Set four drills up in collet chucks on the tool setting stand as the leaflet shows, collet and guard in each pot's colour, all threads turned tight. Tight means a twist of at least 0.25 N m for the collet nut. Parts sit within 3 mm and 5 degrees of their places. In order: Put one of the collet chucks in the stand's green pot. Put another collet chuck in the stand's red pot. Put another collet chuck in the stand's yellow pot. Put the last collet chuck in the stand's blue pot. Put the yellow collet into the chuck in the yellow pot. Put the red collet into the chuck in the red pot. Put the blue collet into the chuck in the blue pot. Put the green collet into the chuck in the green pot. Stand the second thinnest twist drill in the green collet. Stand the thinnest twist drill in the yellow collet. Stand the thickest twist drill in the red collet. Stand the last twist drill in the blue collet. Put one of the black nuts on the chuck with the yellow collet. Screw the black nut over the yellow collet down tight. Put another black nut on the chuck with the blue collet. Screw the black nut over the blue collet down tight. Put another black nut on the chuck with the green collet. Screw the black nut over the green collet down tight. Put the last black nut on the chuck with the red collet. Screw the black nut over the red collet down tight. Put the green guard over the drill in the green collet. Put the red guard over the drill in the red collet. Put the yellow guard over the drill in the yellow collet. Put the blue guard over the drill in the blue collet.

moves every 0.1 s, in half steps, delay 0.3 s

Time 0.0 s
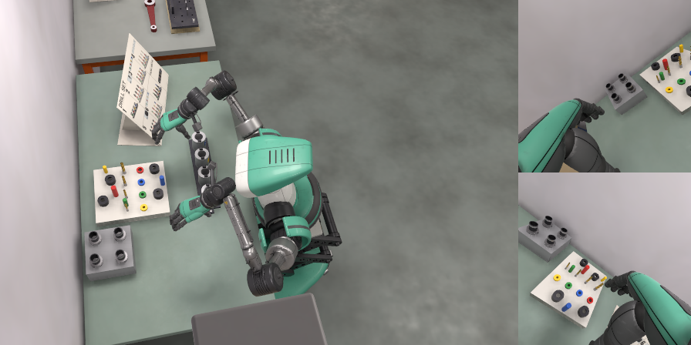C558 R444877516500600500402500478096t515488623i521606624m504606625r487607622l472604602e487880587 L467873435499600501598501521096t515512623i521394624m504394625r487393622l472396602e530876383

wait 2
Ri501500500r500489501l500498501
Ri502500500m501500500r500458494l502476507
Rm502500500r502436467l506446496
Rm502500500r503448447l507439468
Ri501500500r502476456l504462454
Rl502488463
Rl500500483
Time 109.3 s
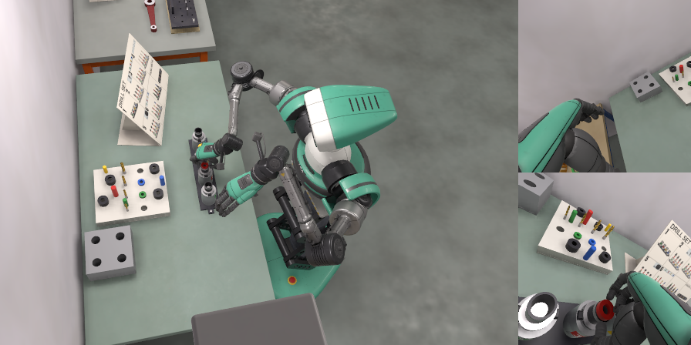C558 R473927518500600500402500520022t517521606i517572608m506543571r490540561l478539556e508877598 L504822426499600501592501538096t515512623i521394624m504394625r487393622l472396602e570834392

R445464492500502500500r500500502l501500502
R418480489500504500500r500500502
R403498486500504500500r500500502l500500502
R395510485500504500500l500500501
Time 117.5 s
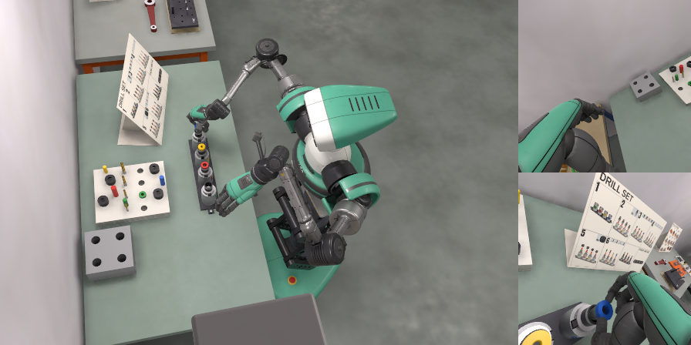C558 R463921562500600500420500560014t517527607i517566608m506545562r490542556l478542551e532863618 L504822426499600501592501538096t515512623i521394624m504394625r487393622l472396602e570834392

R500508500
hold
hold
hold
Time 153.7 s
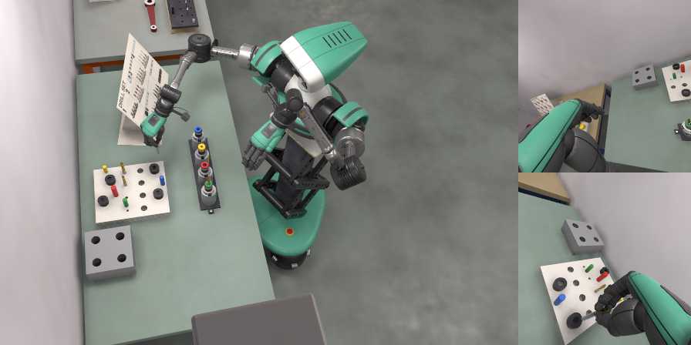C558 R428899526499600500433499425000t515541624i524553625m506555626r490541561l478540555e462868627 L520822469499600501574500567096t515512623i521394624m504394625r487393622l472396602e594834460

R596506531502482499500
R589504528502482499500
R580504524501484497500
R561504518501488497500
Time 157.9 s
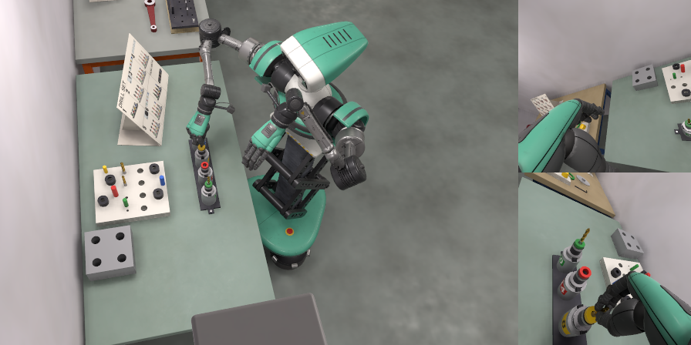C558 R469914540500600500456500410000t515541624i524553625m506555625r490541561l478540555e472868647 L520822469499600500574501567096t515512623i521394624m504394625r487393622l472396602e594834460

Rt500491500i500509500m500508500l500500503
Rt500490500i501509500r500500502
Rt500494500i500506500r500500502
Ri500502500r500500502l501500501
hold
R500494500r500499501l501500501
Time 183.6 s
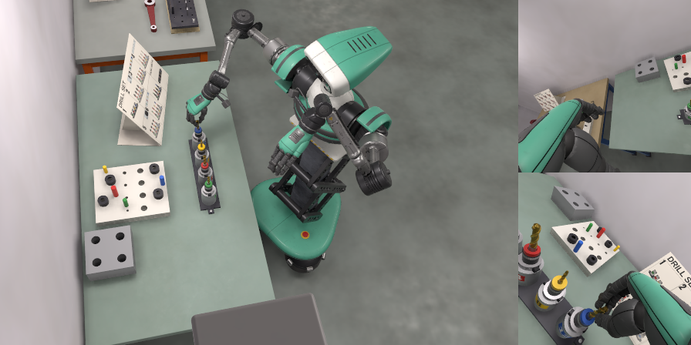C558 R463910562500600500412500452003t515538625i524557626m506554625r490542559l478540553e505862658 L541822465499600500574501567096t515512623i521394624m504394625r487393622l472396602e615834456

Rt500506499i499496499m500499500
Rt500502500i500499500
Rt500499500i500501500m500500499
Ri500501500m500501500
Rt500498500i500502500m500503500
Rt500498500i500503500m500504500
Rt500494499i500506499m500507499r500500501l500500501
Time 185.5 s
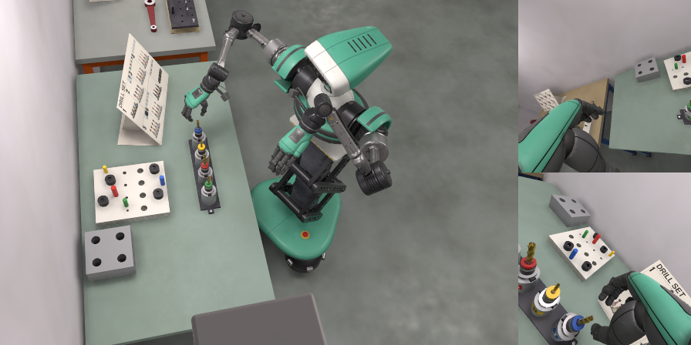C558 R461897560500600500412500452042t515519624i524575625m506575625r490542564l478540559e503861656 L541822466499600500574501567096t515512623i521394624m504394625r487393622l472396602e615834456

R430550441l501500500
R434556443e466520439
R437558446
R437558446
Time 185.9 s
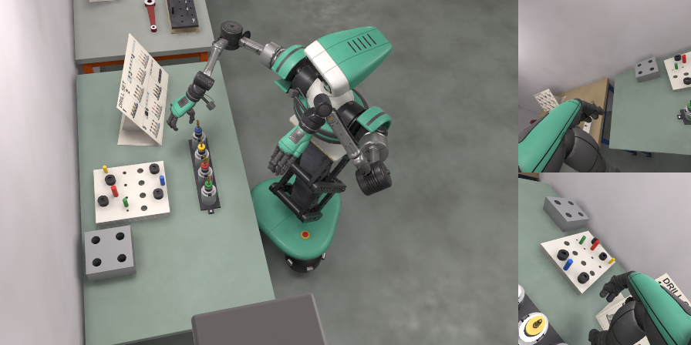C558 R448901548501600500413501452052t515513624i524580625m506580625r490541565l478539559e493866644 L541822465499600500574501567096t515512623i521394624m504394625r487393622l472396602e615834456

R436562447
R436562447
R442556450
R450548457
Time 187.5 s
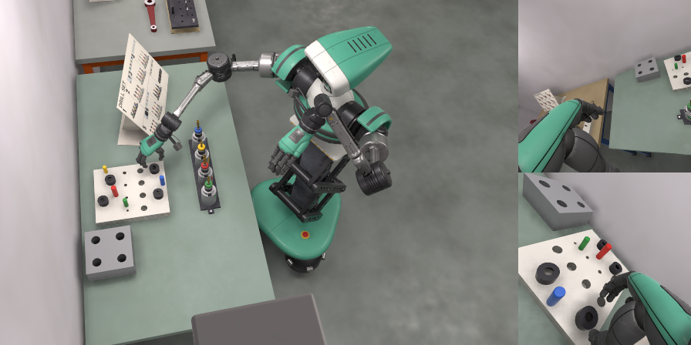C558 R419932524500600500412500452052t515513624i524580625m506580625r490540566l479539559e483879610 L541822465499600500574501567096t515512623i521394624m504394625r487393622l472396602e615834456

R500526500
R502520499
hold
R500504500
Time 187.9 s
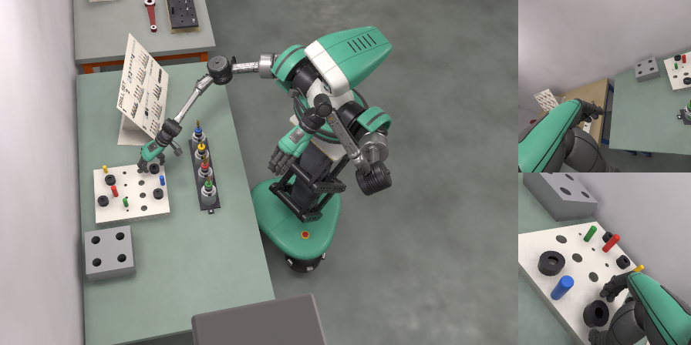C558 R419942524500600500412500452052t515513624i524580625m506580625r490540566l479539559e484882609 L541822465499600500574501567096t515512623i521394624m504394625r487393622l472396602e615834456

hold
Rt500505500i500495501m500495500
R501498502
Rt500505500i500495500m500495500
Rt500504500i500494500m500495500
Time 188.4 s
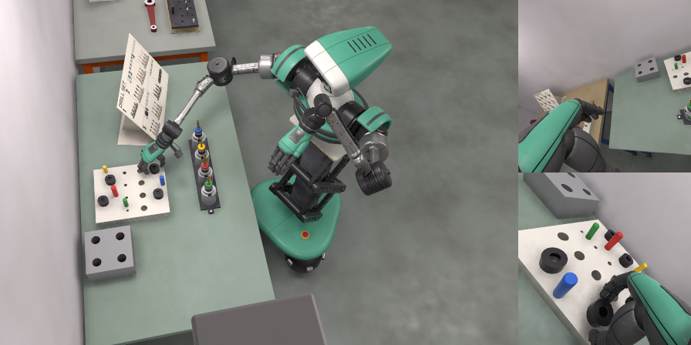C558 R419944524500600500412500452052t515513624i524580625m506580625r490540566l479539559e484883608 L541822465499600500574501567096t515512623i521394624m504394625r487393622l472396602e615834456

Rt500504500i500494500m500495500
Rt500504500i500495500m500495500
Rt500499500i500501500m500495500
Rt500502500i500497500m500499500
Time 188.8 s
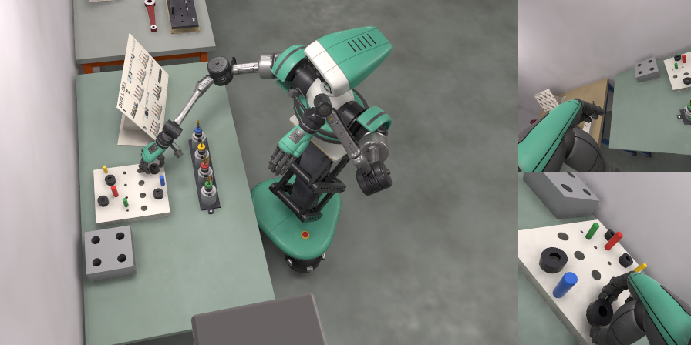C558 R419944524500600500412500452041t515519625i524574625m506574625r490540566l479539559e484883609 L541822465499600500574501567096t515512623i521394624m504394625r487393622l472396602e615834456

R500500500t501509499i499494499m500498499r500500499l500500499
Rt501515497i499491498m500496498r500500497l500500497
Ri499493498m500495498l501500497
Rt501515497i499492498m500494498r500500497
Ri499491498r500500497l501501498
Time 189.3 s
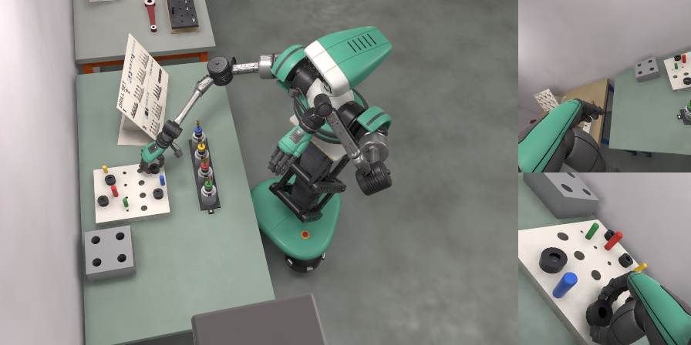C558 R419944524500600500412500452037t515519625i524571626m506570625r490540565l479539559e484883609 L541822465499600500574501567096t515512623i521394624m504394625r487393622l472396602e615834456

Rl500500498
Rt501515497r500500497l500500498
R503488501t501516497r500501497l500500498
R503470501500498500500m500493498l500501498
R514446504500496500500i499490498r500501498l500501498
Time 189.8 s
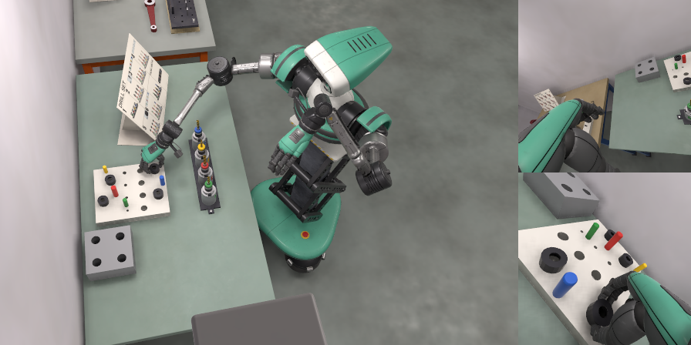C558 R419944524500600500412500452035t515520624i524571626m506570625r490540561l479540555e484883609 L541822465499600500574501567096t515512623i521394624m504394625r487393622l472396602e615834456

R535428510500494500500r500501498l500501498
R551420517500494500500t502518496m500492498
R565424521500494500500t502519496i498490498r500501499l500501499
R572426522499492498500r500501499
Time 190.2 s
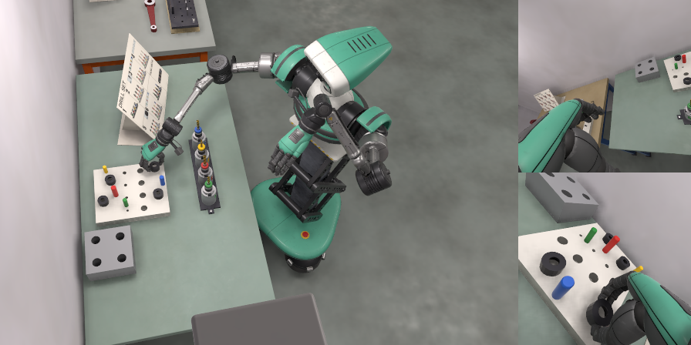C558 R420938524500600500413500450035t515521624i524571626m506570625r490541558l478540553e483881611 L541822465499600500574501567096t515512623i521394624m504394625r487393622l472396602e615834456

R576432524501492497500
R578436525501494497500
R578436525501492497500
R581438526502492499500
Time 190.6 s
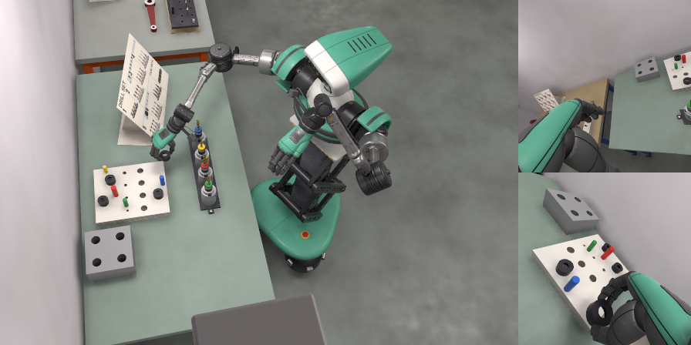C558 R433921528499600499416499446035t515521624i524571626m507570625r490542556l478542551e485875622 L541822465499600501574501567096t515512623i521394624m504394625r487393622l472396602e615834456

R583442525500492500500
R580452524499494498500
R573466523501494497500
R556486519
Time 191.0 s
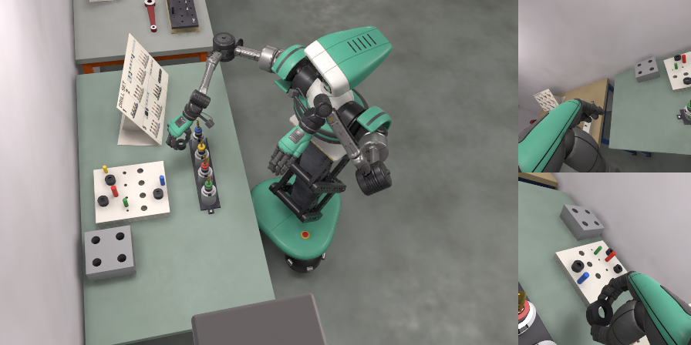C558 R450908534499600500419499442035t515521625i524571626m507570625r490542556l478542551e487870632 L541822465499600501574500567096t515512623i521394624m504394625r487393622l472396602e615834456

R535506510502496499500
R519514505
hold
R500502500
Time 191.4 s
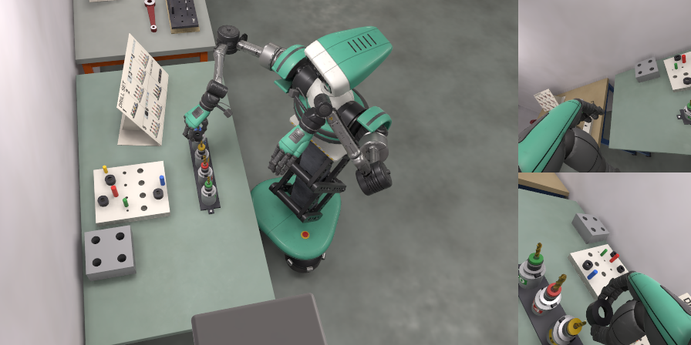C558 R466901539499600499421499438035t515521625i524571626m507570625r490542556l478542551e491867639 L541822466499600500574501567096t515512623i521394624m504394625r487393622l472396602e615834456

hold
hold
R502508499
R502518499
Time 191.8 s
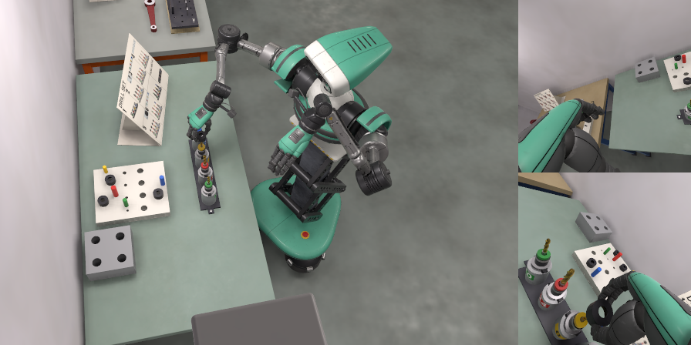C558 R468903540500600500422500438035t515521625i524571626m507570625r490542556l478542551e491867640 L541822465499600500574501567096t515512623i521394624m504394625r487393622l472396602e615834456

R502520499
R503520501
R501524502
R500530500
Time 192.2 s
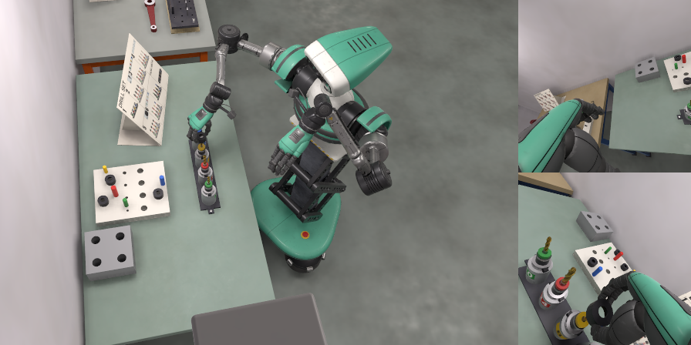C558 R468905539500600500422500437035t515521625i524571626m507570625r490542556l478542551e491868640 L541822465499600500574501567096t515512623i521394624m504394625r487393622l472396602e615834456

R500536500
R501540502
R501536502
R500530500
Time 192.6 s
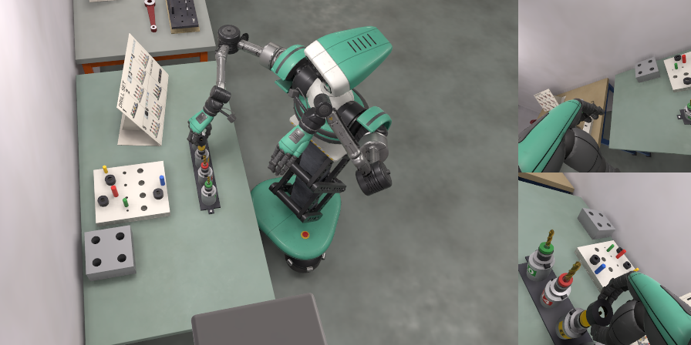C558 R468911539500600500422500438035t515521625i524571626m507570625r490542556l478542551e491869641 L541822465499600500574501567096t515512623i521394624m504394625r487393622l472396602e615834456

R500522500
R500518500
R500508500
hold
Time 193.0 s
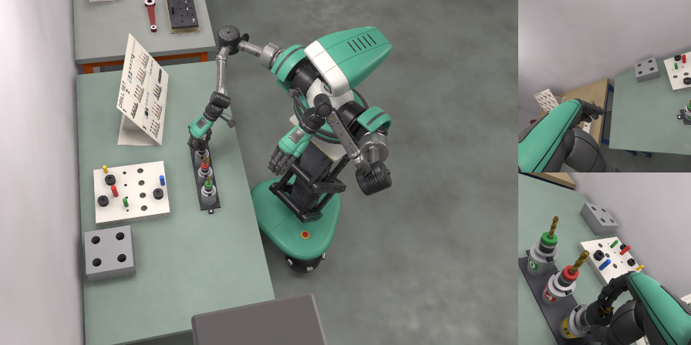C558 R468919539500600500422500438035t515521625i524571626m507570625r490542556l478542551e492870641 L541822465499600500574501567096t515512623i521394624m504394625r487393622l472396602e615834456

hold
R502504499499526498500
R503504501499558498500t502517496i499491498m499493498r499501500e480510461
R504504500500584500500
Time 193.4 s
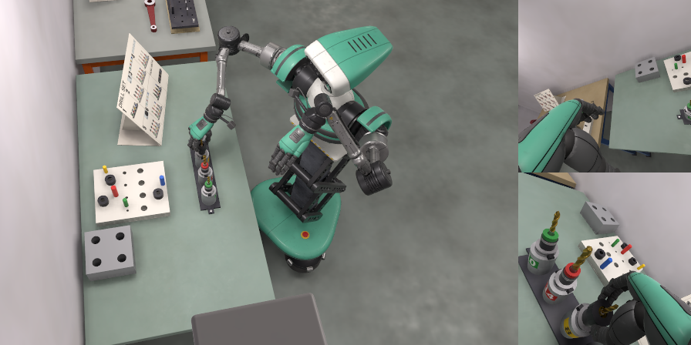C558 R468921539499600500422499437035t515520625i524570626m506570625r490542556l478542551e492871641 L541822466499600500574501567096t515512623i521394624m504394625r487393622l472396602e615834456

R503504498502600499500t503516497
R503504498502608499500t503515497m500493498
R503504498502608499500i499491498e474516393
R505504497502596499500e478474407
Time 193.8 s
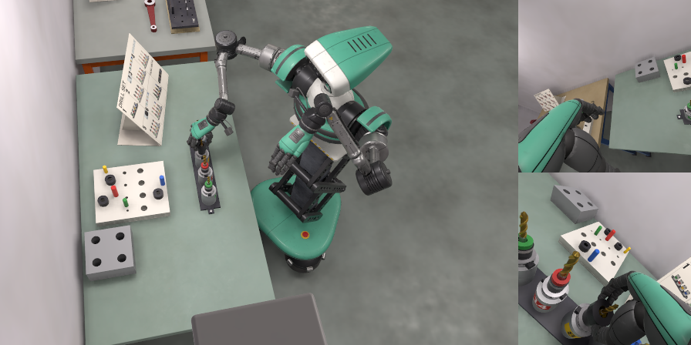C558 R468921540500600499404500471035t514521624i524571626m506570625r490543556l478542551e488873634 L541822466499600500574501567096t515512623i521394624m504394625r487393622l472396602e615834456

R505504497503582501500m500493498e482436423
R503502498503578501500t504514498e489424431
R501502497502588499500e496430431
R501502497501602497500t503513498e502444430
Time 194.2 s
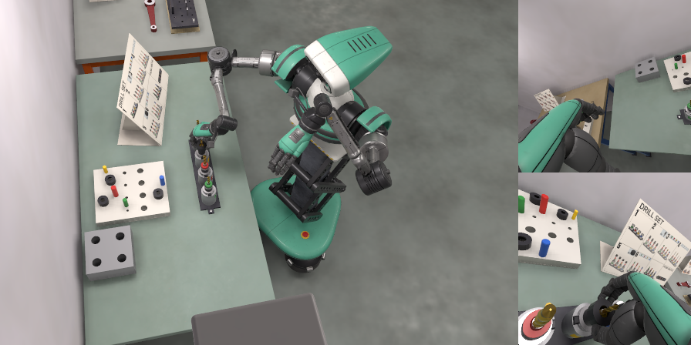C558 R468921540500600499411501546035t514521624i524571626m506571625r489543556l478542551e483874613 L541822466499600500574501567096t515512623i521394624m504394625r487393622l472396602e615834456

R501502497501610497500e506458441
R501502497500610500500e508462449
R501502497500610500500e506478462
R499502498500610500500
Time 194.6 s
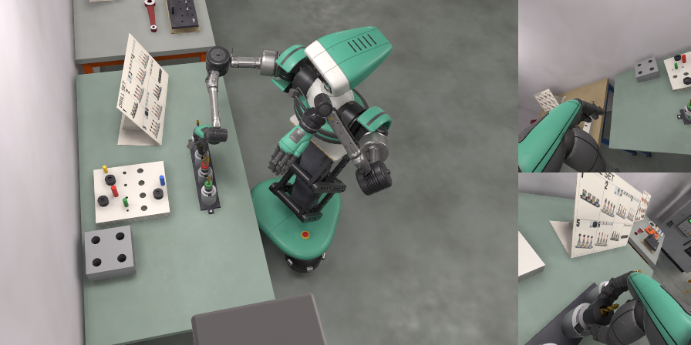C558 R469921540500600499458500591035t515521624i524571626m506571625r489543556l478542551e481860599 L541822466499600500574501567096t515512623i521394624m504394625r487393622l472396602e615834456

R499502498499610498500
R499502498499610498500
R499502498499612498500e495508535
R499502498500612500500
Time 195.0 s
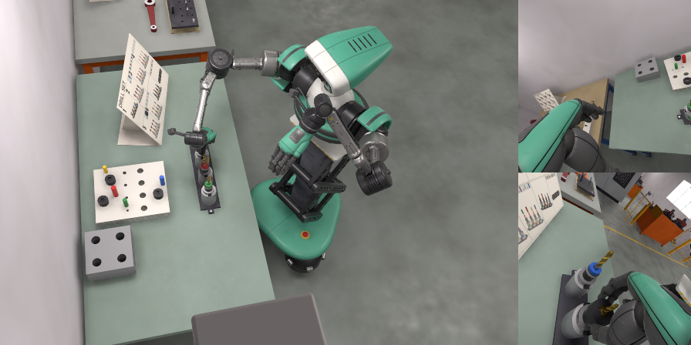C558 R469921539499600500538500592035t515521624i524571626m506571625r489543556l478542551e483856592 L541822465499600500574501567096t515512623i521394624m504394625r487393622l472396602e615834456

R497502499498610501500
R498502501497610499500
R498502501497612499500
R498502501499612498500
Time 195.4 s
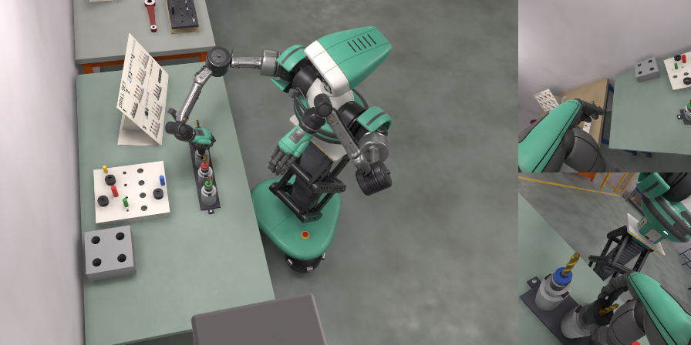C558 R469921539499600500594500534035t516521625i524571626m506570625r489543556l478542551e481858599 L541822465499600500574501567096t515512623i521394624m504394625r487393622l472396602e615834456

R498502501499610498500
R498502501498608501500t500514497m500494498e529496596
R501500502498592501500
R501500502497572499500
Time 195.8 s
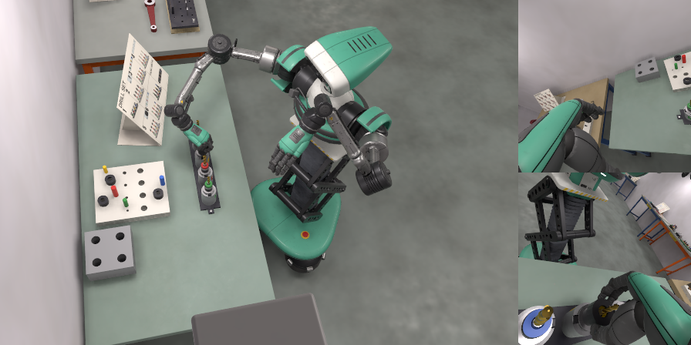C558 R468921539500600501589501454035t516521625i524571626m506570625r489543556l478542551e483859619 L541822466499600500574501567096t515512623i521394624m504394625r487393622l472396602e615834456

R500502500497540499500
R500500500497514499500
hold
hold
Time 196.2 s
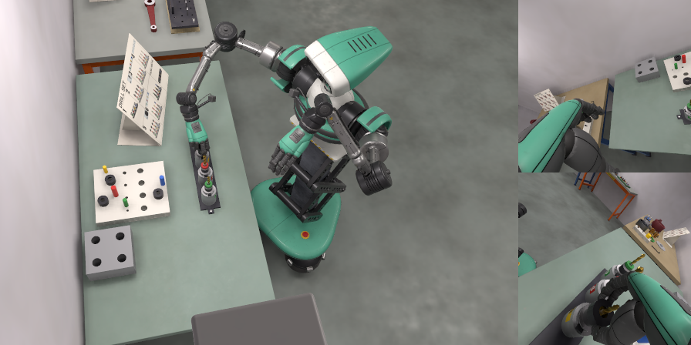C558 R468921539500600500540500408035t514521624i524570626m506570625r489543556l478542551e489859635 L541822466499600500574501567096t515512623i521394624m504394625r487393622l472396602e615834456

R500502500t502511498i499494499m500495499
Rt501504500i500498500m500498500
Rt500499500i500501500m500501500
Rt500499500i500501500m500501500
Rt500498500i500502500m500502500
Rt500498500i500502500m500503500
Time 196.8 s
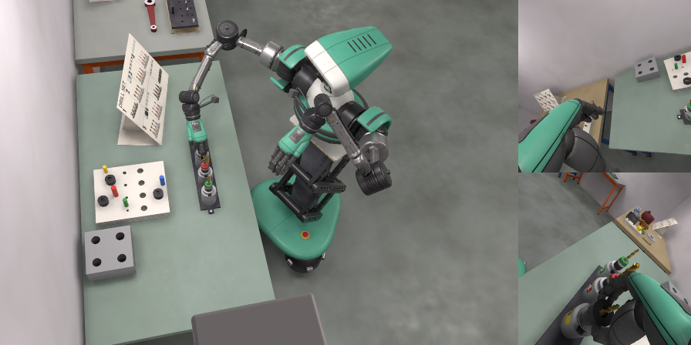C558 R468921539500600499534499406036t514520625i525571626m506571625r489543556l478542551e489860637 L541822466499600500574501567096t515512623i521394624m504394625r487393622l472396602e615834456

Rt500495500i500507500m500506500r500499501l500499501
R500498500t501495500i499507500m500507500r500500503l500500503
Rt501497500r500498506l501498505
Rr500499503l501499503
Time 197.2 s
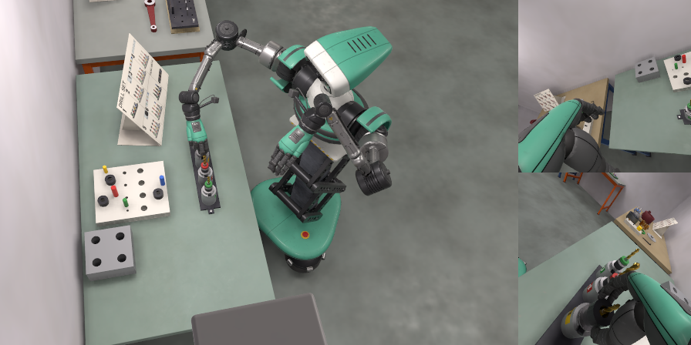C558 R468921539500600499534499406041t514517625i525573626m506573625r489543556l478542551e489860637 L541822465499600500574501567096t515512623i521394624m504394625r487393622l472396602e615834456

Rr501497504l501498505
Rr500499505
R500500500500496500500
R500500500500472500500r500500502l500500502
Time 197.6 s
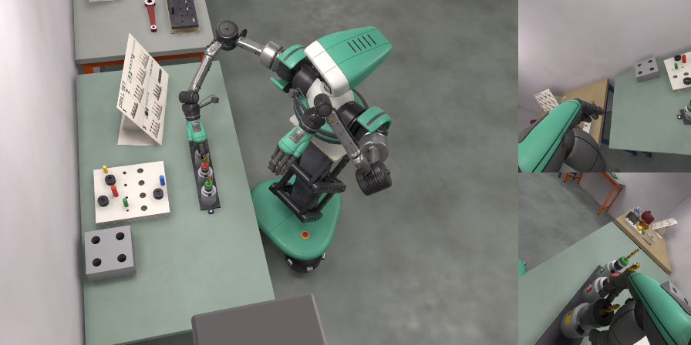C558 R468921539500600499534499406051t514514625i524580626m506580625r490541561l478540555e489860637 L541822465499600500574501567096t515512623i521394624m504394625r487393622l472396602e615834456

R500498500503444501500r500500501
R500498500503418501500
R501500497500400500500
R501500497499392498500
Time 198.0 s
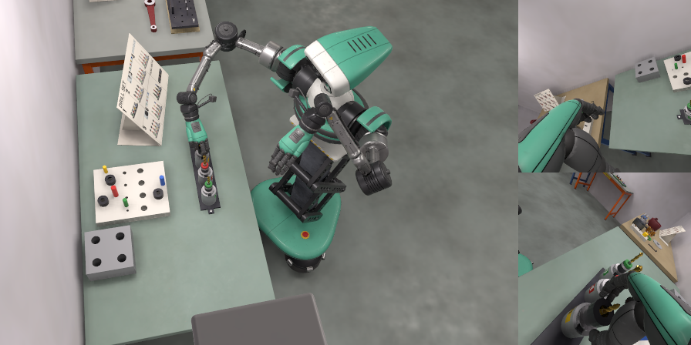C558 R468921539500600500547500412052t515514625i524580626m506580625r490540566l478539559e489860635 L541822466499600500574501567096t515512623i521394624m504394625r487393622l472396602e615834456

R502500499502390499500e481494396
R502500499502392499500
R502498499502392499500
R503500501501390502500
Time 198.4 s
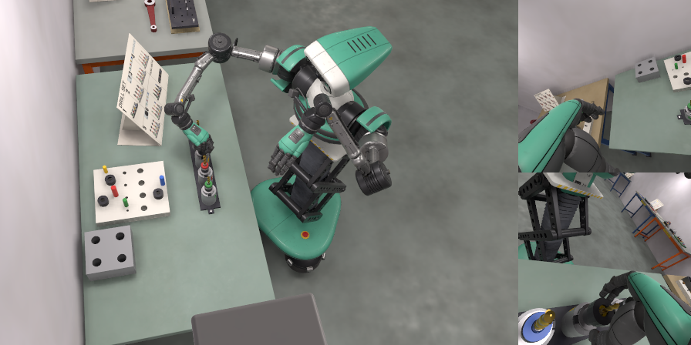C558 R468921539500600499595500468052t515514625i524580626m506580625r490540566l478539560e483860618 L541822465499600500574501567096t515512623i521394624m504394625r487393622l472396602e615834456

R502500499501390502500
R500500500503390501500e509472447
R501498502502390503500e509460463
R501498502502390503500e510454476
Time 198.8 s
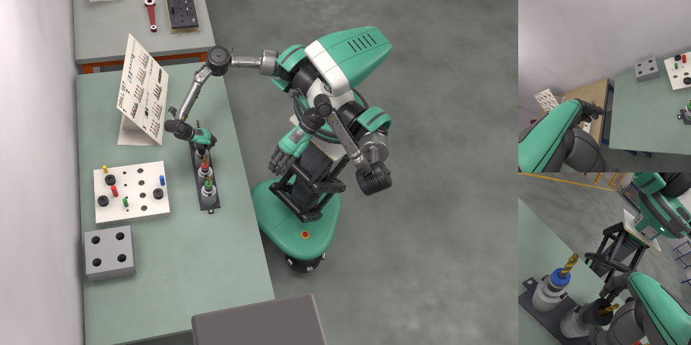C558 R469921539501600498588500548052t515514625i524580626m506580625r490540566l478539560e481859599 L541822465499600500574501567096t515512623i521394624m504394625r487393622l472396602e615834456

R501498502501392502500e509456492
R498498501501392502500
R499500503501390502500
R498498501501390502500
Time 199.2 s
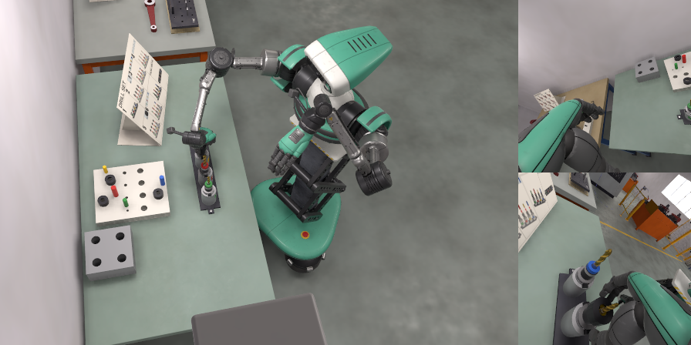C558 R469921539501600499524501597052t515514625i524580626m506580625r490540566l478539560e483852591 L541822465499600500574501567096t515512623i521394624m504394625r487393622l472396602e615834456

R500500500500392500500
R501498502500392500500
R501498502500392500500
R501500502500390500500e504518601
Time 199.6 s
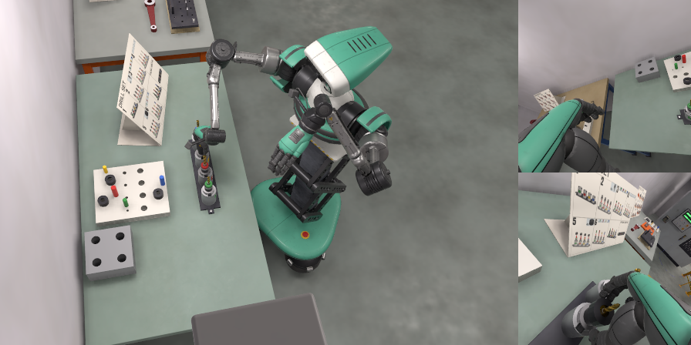C558 R468921539500600500445500583052t515514625i524580626m506580625r490540566l478539560e484846596 L541822465499600500574501567096t515512623i521394624m504394625r487393622l472396602e615834456

R500500500498390501500e510540611
R500500500497392499500e519554620
R498498501497396499500
R499498503498410501500
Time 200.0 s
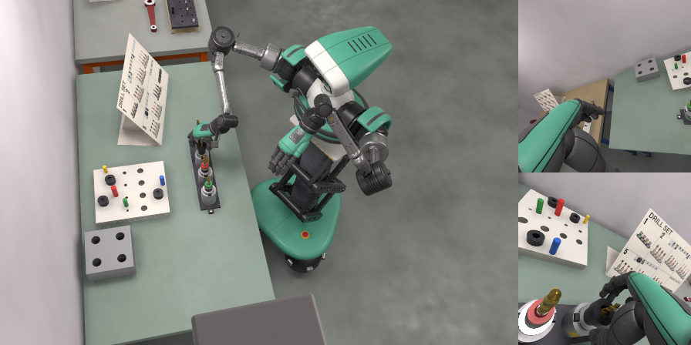C558 R469921539501600501401501516052t515514625i524580626m506580625r490540566l478539560e484846613 L541822465499600501574501567096t515512623i521394624m504394625r487393622l472396602e615834456

R500498500498430501500
R500500500497460499500
hold
R498500501
